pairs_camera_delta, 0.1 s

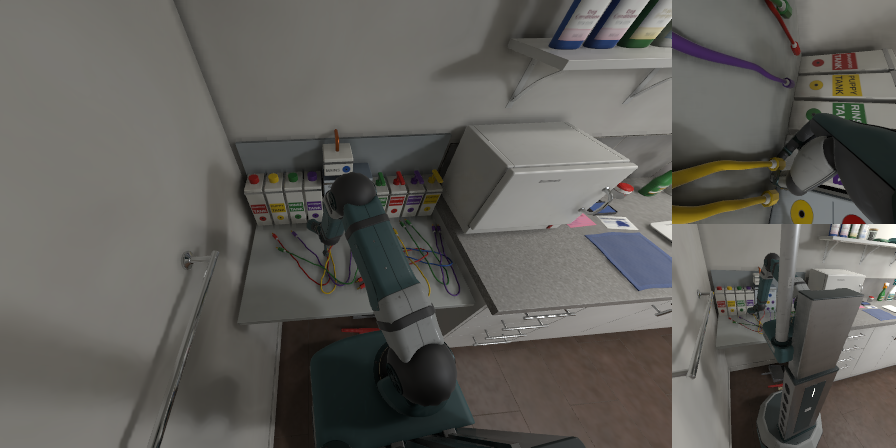R -69 11 1045, 28 -1 96, -89 -37 26, 5, tips 11 32 124, 16 60 124, 7 44 67. Base. Head -10 49. Camera 1661, 0 -65 -76

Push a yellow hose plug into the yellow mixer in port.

position x=+0 y=+3 z=+2 rotation rx=-0.5 ry=+0.2 rz=-0.2 grip=+8 thumb thumb_x=+4 thumb_y=-4 thumb_z=+0 index index_x=-1 index_y=+9 index_z=+1 middle middle_x=+0 middle_y=-1 middle_z=+3 | base forward=+0 left=+0 turn_left=+0.0 | head pan=-0.1 tilt=+0.0
